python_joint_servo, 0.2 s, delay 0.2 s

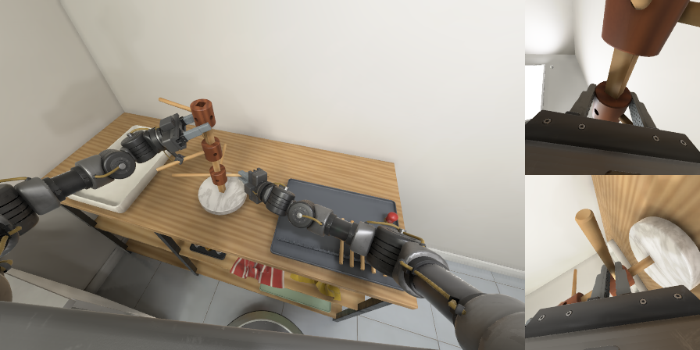R joints 41 8 -76 79 7 -22 149, 609 126 132, 66 69 -29, -38 -3 -93, 11. L joints 51 53 -69 89 14 44 -105, 607 214 374, 31 -91 28, 94 33 0, 57. Torso joints 856. Base. Camera 125 6 727, 64 6 -77, 9 -100 0
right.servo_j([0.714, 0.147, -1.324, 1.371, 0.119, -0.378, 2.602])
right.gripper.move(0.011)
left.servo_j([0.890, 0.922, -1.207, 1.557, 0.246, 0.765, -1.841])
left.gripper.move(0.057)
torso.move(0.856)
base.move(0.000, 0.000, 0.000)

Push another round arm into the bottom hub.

right.servo_j([0.724, 0.120, -1.344, 1.342, 0.134, -0.381, 2.611])
right.gripper.move(0.007)
left.servo_j([0.889, 0.921, -1.211, 1.550, 0.241, 0.768, -1.842])
left.gripper.move(0.047)
